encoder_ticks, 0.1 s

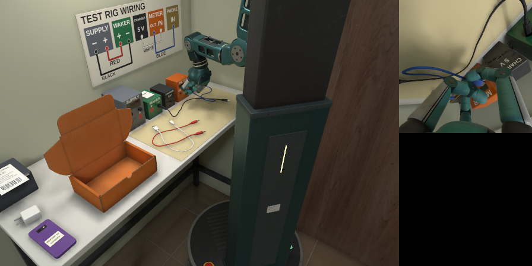R joints -27 1 90 -9 -104 -20, 383 149 59, 33 26 -91, 60 68 41, 16, tips 0 30 106, 8 5 134, -8 5 134. Torso joints 817. Base. Camera -744 390 641, 80 -20 -57, -24 -97 -1
1739,2059,3072,1944,864,1818,16,0,30,106,8,5,134,-8,5,134,817,0,0,2048

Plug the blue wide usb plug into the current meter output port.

1753,2151,2921,1974,822,1874,1,0,30,106,-2,-1,125,2,-1,125,817,0,0,2048
